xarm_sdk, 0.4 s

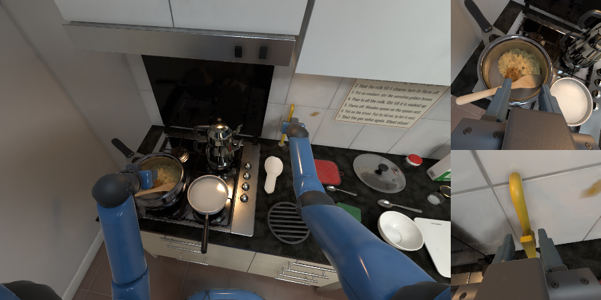R 840 -314 241, 86 -14 -50, -16 -99 0, 40. L 472 262 348, 66 6 -74, 9 -100 0, 46. Base. Head 0 50. Camera 107 -2 911, 64 0 -77, 0 -100 0
right.set_servo_cartesian([840.4, -314.4, 240.6, -179.9, -60.1, -9.4])
right.set_gripper_position(365)
left.set_servo_cartesian([472.3, 261.9, 348.1, 180.0, -41.9, 5.4])
left.set_gripper_position(418)
base.move(0.0, 0.0, 0.0)
head.move(0.1, 50.0)

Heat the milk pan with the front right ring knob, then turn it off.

right.set_servo_cartesian([839.7, -311.5, 241.1, -180.0, -60.1, -9.3])
left.set_servo_cartesian([472.5, 263.5, 347.9, 179.9, -41.8, 5.5])
base.move(0.0, -0.3, 0.0)
head.move(0.2, 49.9)
